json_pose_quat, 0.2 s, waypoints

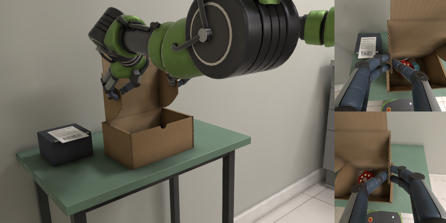R 482 -146 195, 71 -6 -70, -3 -100 5, 0, tips 0 -10 144, 12 6 146, -12 5 144. L 514 48 196, 69 -16 -70, -28 -96 -5, 0, tips 0 9 144, 12 -7 146, -12 -6 144. Base. Camera -166 586 387, 66 -70 -28, -74 -67 -4
{"right": {"position": [0.482, -0.146, 0.195], "rotation": [0.028, 0.922, -0.005, 0.385], "gripper": 0.000, "thumb": [0.000, -0.010, 0.144], "index": [0.012, 0.006, 0.146], "middle": [-0.012, 0.005, 0.144]}, "left": {"position": [0.514, 0.048, 0.196], "rotation": [0.030, 0.912, -0.139, 0.384], "gripper": 0.000, "thumb": [0.000, 0.009, 0.144], "index": [0.012, -0.007, 0.146], "middle": [-0.012, -0.006, 0.144]}, "base": [0.000, 0.000, 0.000]}

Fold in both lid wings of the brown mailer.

{"right": {"position": [0.476, -0.127, 0.185], "rotation": [0.028, 0.900, -0.051, 0.433], "thumb": [0.000, -0.001, 0.140], "index": [0.012, -0.008, 0.140], "middle": [-0.012, 0.004, 0.144]}, "left": {"position": [0.502, 0.031, 0.186], "rotation": [0.033, 0.904, -0.073, 0.419], "thumb": [0.000, -0.001, 0.139], "index": [0.012, 0.008, 0.139], "middle": [-0.012, -0.003, 0.144]}}
